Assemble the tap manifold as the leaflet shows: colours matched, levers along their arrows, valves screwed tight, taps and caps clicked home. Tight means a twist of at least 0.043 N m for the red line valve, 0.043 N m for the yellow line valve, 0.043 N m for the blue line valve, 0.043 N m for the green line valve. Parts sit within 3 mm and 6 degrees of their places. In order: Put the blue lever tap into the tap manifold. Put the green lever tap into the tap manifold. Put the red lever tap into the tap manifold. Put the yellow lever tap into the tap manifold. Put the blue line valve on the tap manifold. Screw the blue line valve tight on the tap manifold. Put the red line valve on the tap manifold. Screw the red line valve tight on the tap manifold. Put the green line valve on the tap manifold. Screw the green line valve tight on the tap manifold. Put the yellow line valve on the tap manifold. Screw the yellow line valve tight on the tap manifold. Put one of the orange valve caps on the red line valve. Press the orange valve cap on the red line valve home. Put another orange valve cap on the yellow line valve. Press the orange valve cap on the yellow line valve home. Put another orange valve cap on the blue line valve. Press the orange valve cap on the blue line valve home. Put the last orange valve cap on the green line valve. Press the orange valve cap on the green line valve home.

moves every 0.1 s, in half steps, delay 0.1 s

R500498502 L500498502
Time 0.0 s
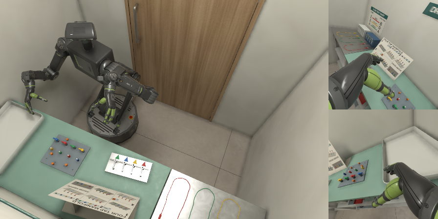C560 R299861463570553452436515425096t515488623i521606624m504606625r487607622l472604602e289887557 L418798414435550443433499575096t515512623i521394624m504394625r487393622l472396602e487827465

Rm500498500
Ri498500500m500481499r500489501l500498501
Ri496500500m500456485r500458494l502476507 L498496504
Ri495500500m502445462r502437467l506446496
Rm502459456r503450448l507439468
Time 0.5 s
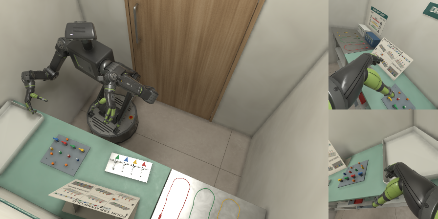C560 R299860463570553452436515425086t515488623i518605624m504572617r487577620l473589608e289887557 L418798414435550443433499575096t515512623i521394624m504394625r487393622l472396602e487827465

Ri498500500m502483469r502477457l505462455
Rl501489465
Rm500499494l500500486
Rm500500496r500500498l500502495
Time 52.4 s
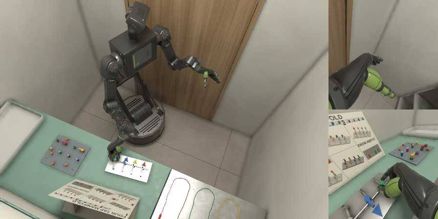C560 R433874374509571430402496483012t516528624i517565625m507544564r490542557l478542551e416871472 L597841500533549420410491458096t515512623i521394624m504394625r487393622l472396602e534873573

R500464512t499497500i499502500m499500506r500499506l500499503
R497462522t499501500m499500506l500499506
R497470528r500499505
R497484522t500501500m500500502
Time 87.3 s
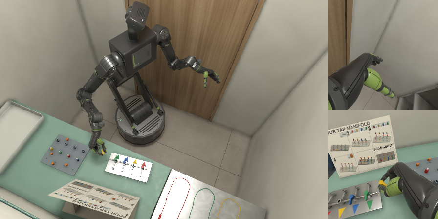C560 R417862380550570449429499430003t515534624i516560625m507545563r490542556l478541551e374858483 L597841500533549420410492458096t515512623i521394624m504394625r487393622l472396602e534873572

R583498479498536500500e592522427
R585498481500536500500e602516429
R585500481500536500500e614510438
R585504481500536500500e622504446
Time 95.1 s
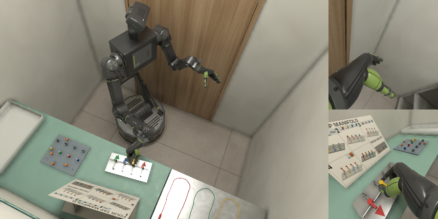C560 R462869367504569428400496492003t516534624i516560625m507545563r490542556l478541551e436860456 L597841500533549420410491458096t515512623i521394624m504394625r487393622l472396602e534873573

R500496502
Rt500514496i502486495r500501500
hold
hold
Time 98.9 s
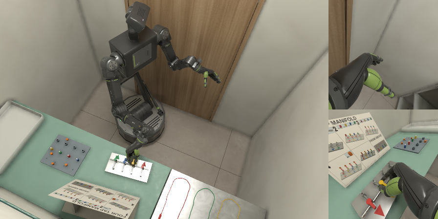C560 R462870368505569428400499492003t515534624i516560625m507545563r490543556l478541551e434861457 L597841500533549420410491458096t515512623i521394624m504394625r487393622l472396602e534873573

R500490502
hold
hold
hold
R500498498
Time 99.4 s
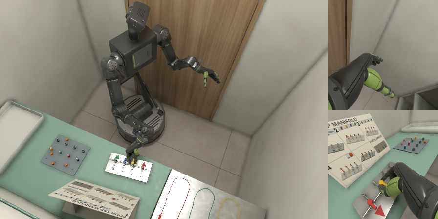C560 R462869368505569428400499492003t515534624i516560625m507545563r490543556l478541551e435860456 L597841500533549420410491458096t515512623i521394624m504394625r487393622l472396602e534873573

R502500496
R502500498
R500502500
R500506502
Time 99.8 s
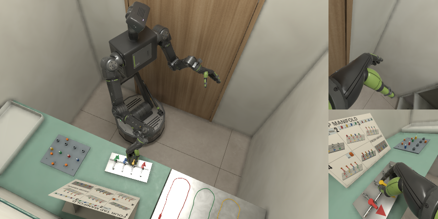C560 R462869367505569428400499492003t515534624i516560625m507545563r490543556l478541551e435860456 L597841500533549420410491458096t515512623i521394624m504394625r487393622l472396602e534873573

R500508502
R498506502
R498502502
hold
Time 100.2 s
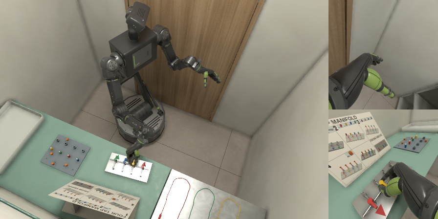C560 R462871367505569428400499492003t515534624i516560625m507545563r490543556l478541551e435860457 L597841500533549420410491458096t515512623i521394624m504394625r487393622l472396602e534873573

R500498502
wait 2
R498506504t503518493i503483493
R498514504t504528487i505473487m500500501
R498518504t504532484i506469484
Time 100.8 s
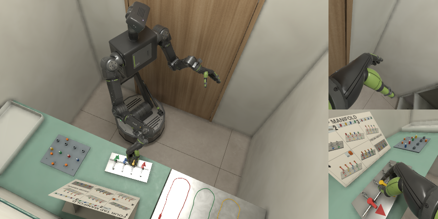C560 R462872367505569428400499492003t515534624i516560625m507545563r490543556l478541551e435861457 L597841500533549420410491458096t515512623i521394624m504394625r487393622l472396602e534873573

R498518502t504532485
R496518500t504529487i505471486m500500499
R496518500t503524490i504476489r500501499l500501499
R498520498t502527488i504473487
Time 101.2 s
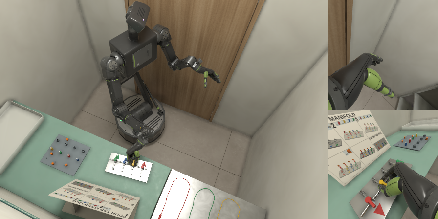C560 R462875367505568427400499492002t516535624i517559625m507545563r490543556l478541551e435861458 L597841500533549420410491458096t515512623i521394624m504394625r487393622l472396602e534873573

R498520498t502530486i506470485
R498510500t502532484i506469484
R498500502
R498494502
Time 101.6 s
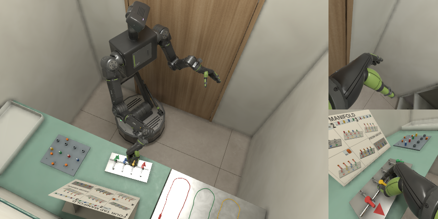C560 R462875367505568427400499492002t518535624i517559625m507545562r490543555l478542550e435861458 L597841501533549419410491458096t515512623i521394624m504394625r487393622l472396602e534873573

R498488504
R498488504
R498488504
hold
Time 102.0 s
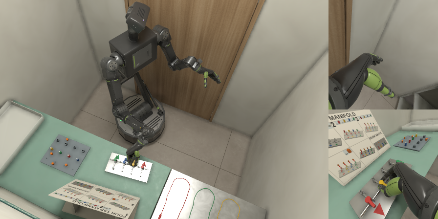C560 R462875367505569428400499492002t516535624i516559625m507545562r490543555l478542550e435861458 L597841500533549420410491458096t515512623i521394624m504394625r487393622l472396602e534873573

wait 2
R498492504t502517494i503483494
R498496504t501500500i501500500
Rt500498500i500502500
Rt500497500i499504500
R500496502t500491500i499510500m500500502r500499502l500499501
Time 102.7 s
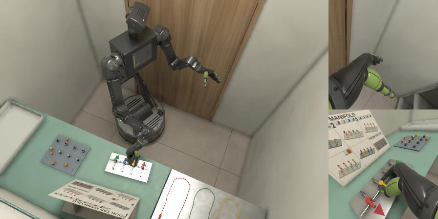C560 R462874367505569428400499492006t515532624i516561625m507545562r490543555l478542550e435861458 L597841500533549420410491458096t515512623i521394624m504394625r487393622l472396602e534873573

R500492502t500490500m500497504r500498506l501497503
R494476504504496500500t500493500i499505500m499500507r500498504l500498504e490494488
R482458503508492500500t500498500m499500506r500498506l501498506
R450456504514486502500t500501500m500500506r500499505
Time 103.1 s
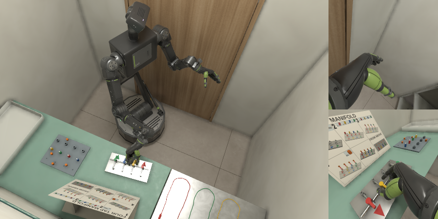C560 R462873367505569428400499491018t515524624i515569625m507543565r490542559l478540552e434861457 L597841500533549420410491458096t515512623i521394624m504394625r487393622l472396602e534873573

R420462509520478503500m500500505l501500504
R402472511524474505500m500499503r500500502l501500502
R398482509524474507500m500500502r500500502l500500502
R398488509524474507500l500500501e406486503
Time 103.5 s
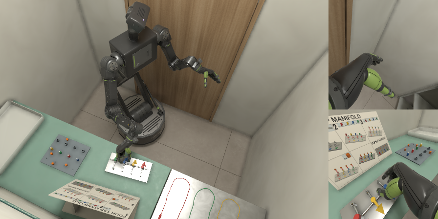C560 R447864369514579440403499476018t515524624i515570625m506543573r490540565l479539558e420861455 L597841500533549419410491458096t515512623i521394624m504394625r487393622l472396602e534874572

R396490509524472509500
R398492511524472511500
R400496511524472511500
R398498511522474513500
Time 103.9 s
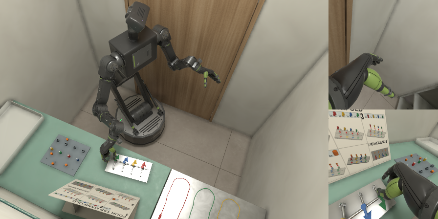C560 R425863371519589459410499457018t515524624i515570625m507543574r490540566l478539559e400858457 L597841500533549420410491458096t515512623i521394624m504394625r487393622l472396602e534873573

R398500511522474513500
R400504511522472515500
R402506509519472517500
R402508511519474517500e439470522
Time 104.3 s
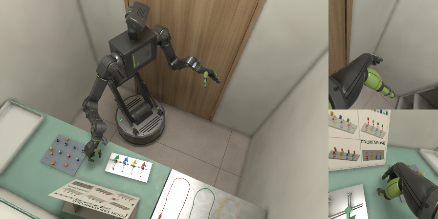C560 R403864373517596478420500439018t515524624i515570625m507543574r490540566l478539559e385852461 L597841500533549420410491458096t515512623i521394624m504394625r487393622l472396602e534873573

R402512511519474519500
R408516511515474518500
R418520511513476516500
R440524508512482514500
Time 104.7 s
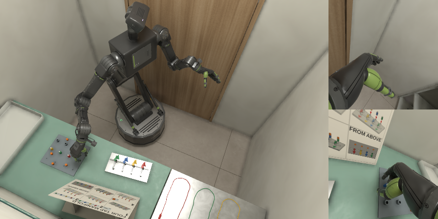C560 R381868375507600494434500425018t515524624i515570625m507543574r490540566l478539559e373847466 L597841500533549420410491458096t515512623i521394624m504394625r487393622l472396602e534873572

R462524505508488512500
R480516505504492506500
hold
R500498502
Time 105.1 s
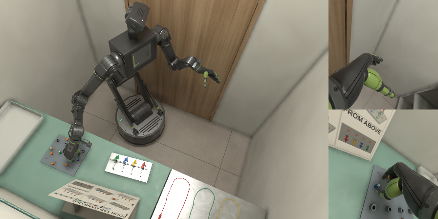C560 R371873376500600501443500418018t515524624i515570625m507543574r490540566l478539559e370846469 L597841500533549420410492458096t515512623i521394624m504394625r487393622l472396602e534873572

R500498502500500502500
hold
hold
hold
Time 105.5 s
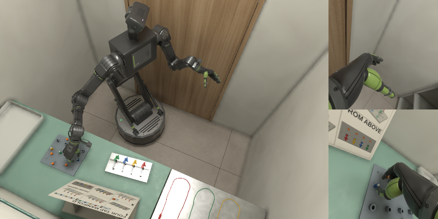C560 R371873377499600501443500418018t515524624i515570625m507543574r490540566l478539559e370846469 L597841500533549420410492458096t515512623i521394624m504394625r487393622l472396602e534873572

hold
R502496502
hold
R502496502
R502496504
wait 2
R500516504t500503500i500496500
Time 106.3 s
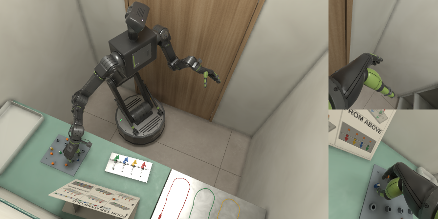C560 R371873377499600501443500418018t515524624i515570625m507543574r490540566l478539559e370846469 L597841500533549420410492458096t515512623i521394624m504394625r487393622l472396602e534873572

R500534504t500508498i501492498m500501500r500500499
R500538504t500503500i500497500r500499500
R500526504t501511498i502490498m500500499r500500499l500500499
R500514504t500497501i500503501m500500501r500500501l501500500
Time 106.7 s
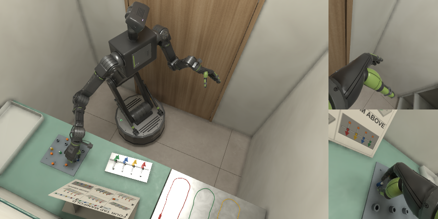C560 R371879377499600501443500418010t515529624i515565625m507544574r490540566l478539559e371848470 L597841500533549420410492458096t515512623i521394624m504394625r487393622l472396602e534873572

R500504502t501508498i501492498m500500499r500501499l501500499
Rt499495501i498505501m500500501r500500501l500500501
Ri499504501
Rt499494501
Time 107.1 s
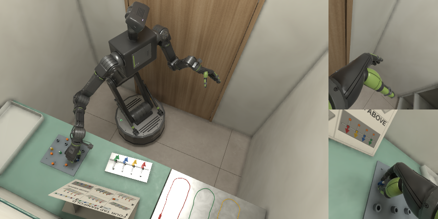C560 R371881377499600501443500418007t515531623i515562624m507544574r490540566l479539559e371849471 L597841500533549420410491458096t515512623i521394624m504394625r487393622l472396602e534873572

hold
hold
R500498502t500505500i500495500
hold
Ri500495500
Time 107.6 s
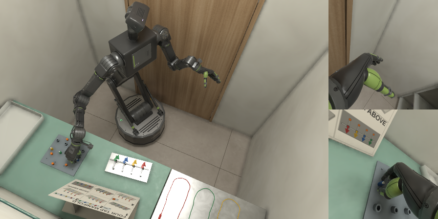C560 R371881377499600501443500418013t515527624i515566625m507543574r490540566l478539560e371849471 L597841500533549420410492458096t515512623i521394624m504394625r487393622l472396602e534873572

Rt500504500i501495500
Ri501495500
Rt500503500i501494500
Rt500503499i500496498r500500499l501500499
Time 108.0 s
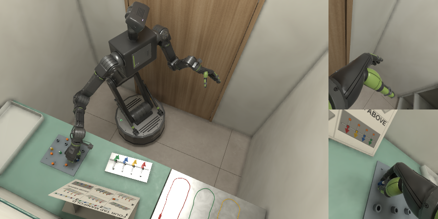C560 R371881377499600501443500418004t515533624i516559626m507543574r490540566l478539560e371849471 L597841500533549420410492458096t515512623i521394624m504394625r487393622l472396602e534873572

Rt501510497i501490496m500500497r500500497l501500498
Rt502516494i503485493l501500497
Rt502517494i503485494m500500497r500500497
R500494502i503484494m500500497r500500497l501500497
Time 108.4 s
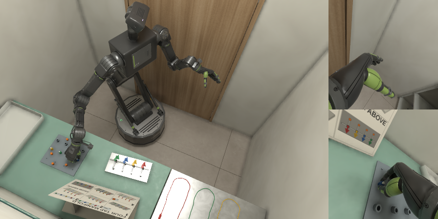C560 R371881377499600501443500418002t515534624i516557625m507544572r490540564l479539558e371849471 L597841500533549420410492458096t515512623i521394624m504394625r487393622l472396602e534873572

R500486502m500500497r500500497
R500478502m500500497r500500497l500500498
R502474502m500500497r500500497l500500498
R502478502
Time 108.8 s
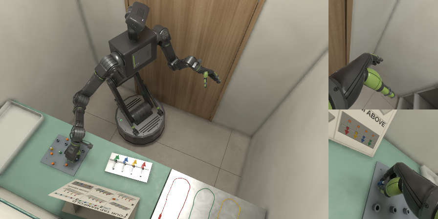C560 R371880377499600501443500418001t515534624i517558625m507544569r490540561l479539555e371848471 L597841500533549420410492458096t515512623i521394624m504394625r487393622l472396602e534873572

R500486502m500500497r500501497l500501498
R500492502
Rm500500497l500501498
hold
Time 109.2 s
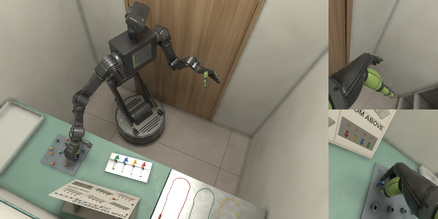C560 R371876377499600501443500418001t515534624i517558625m507544566r490540558l479540553e371847470 L597841500533549420410492458096t515512623i521394624m504394625r487393622l472396602e534873572

Rt503516495m500501498r499501499l500501499
hold
hold
R504480510r500502499l500501500e492492502
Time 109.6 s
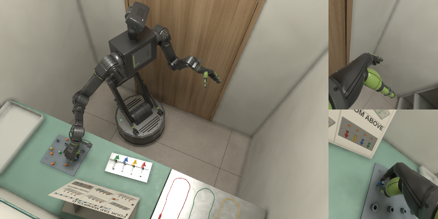C560 R371876377499600501443500418002t516534624i517558625m507545563r490541556l478541551e371847470 L597841500533549420410492458096t515512623i521394624m504394625r487393622l472396602e534873572

R507462518
R513446530
R517438543
R520440549
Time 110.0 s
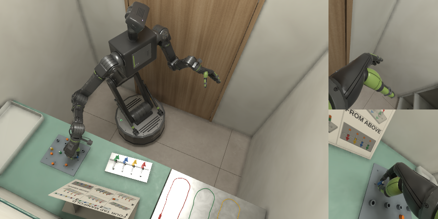C560 R372870380499600500443500418002t516534624i517558625m507545563r490543556l478542551e369846471 L597841500533549420410492458096t515512623i521394624m504394625r487393622l472396602e534873572

R522448549
R521466543
R515486536
R507496522
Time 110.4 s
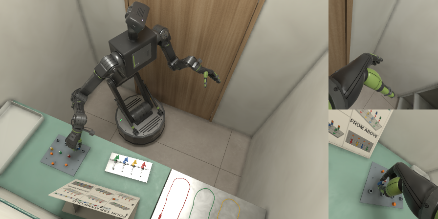C560 R377859389499600500443499418002t516534624i517558625m507545563r490543556l478542551e368846473 L597841500533549420410492458096t515512623i521394624m504394625r487393622l472396602e534873572

hold
hold
hold
B503500500
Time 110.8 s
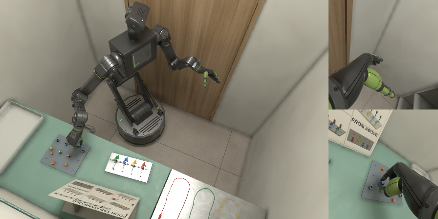C560 R378859392499600501443500418002t516534624i517558625m507545563r490543556l478542551e368847475 L597841500533549420410492458096t515512623i521394624m504394625r487393622l472396602e534873572

B510502500
B521504500
B533505500
B543506500
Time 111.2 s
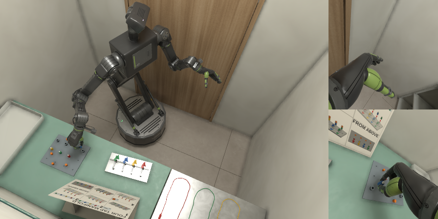C560 R380859390500600500443500418002t516534624i517558625m507545563r490543556l478542551e371847472 L599840498533549419410492458096t515512623i521394624m504394625r487393622l472396602e537873570

B550508500
B556509499
B558509499
B558509500
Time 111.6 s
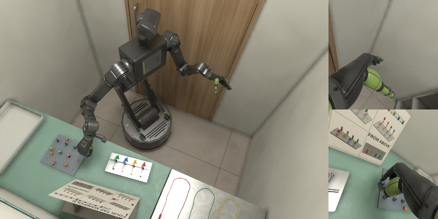C560 R397859376499600501443500418002t516534624i517558625m507545563r490543556l478542551e387847458 L616841484533549420410492458096t515512623i521394624m504394625r487393622l472396602e554873556

B557509500
B552508500
B546507500
B537506500
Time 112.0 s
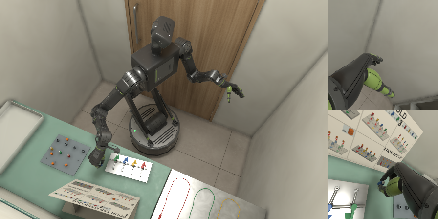C560 R416859360499600501443500418002t516534624i517558625m507545563r490543556l478542551e406847443 L636841468533550420410491458096t515512623i521394624m504394625r487393622l472396602e573873541

B527504499
B515502500
hold
hold
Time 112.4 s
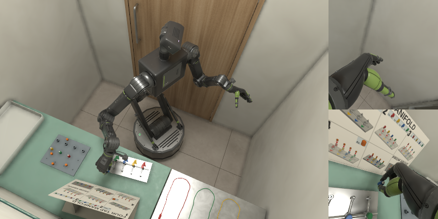C560 R426859352499600501443500418002t516534624i517558625m507545563r490543556l478542551e416847436 L645841459533550420410491458096t515512623i521394624m504394625r487393622l472396602e582874533

hold
hold
Rt504516494
hold
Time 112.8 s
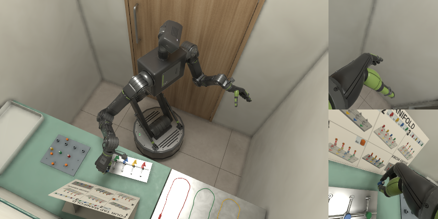C560 R425859353499600501443500418002t516534624i517558625m507545563r490543556l478542551e416847435 L644840461533549419410492458096t515512623i521394624m504394625r487393622l472396602e582873533

hold
hold
hold
Rt501515495e494494502
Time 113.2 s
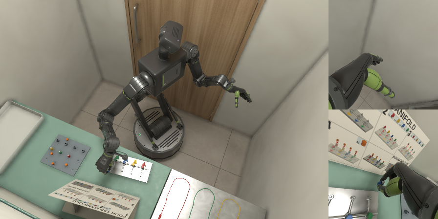C560 R426859352499600501443500418002t518535624i517558625m507545563r490543556l478542551e416847435 L645841460533549420410491458096t515512623i521394624m504394625r487393622l472396602e582873533

Re478476505
Re464460509
Re462452509
R502496502e466452507
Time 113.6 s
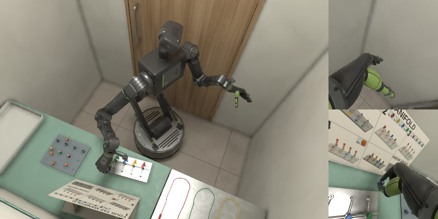C560 R425859352499600501443500418002t518535624i517558625m507545563r490543556l478542551e412843436 L645841460533549420410491458096t515512623i521394624m504394625r487393622l472396602e582874533

Re468450507
Re472450505
R502498502e476452505
Re478452503
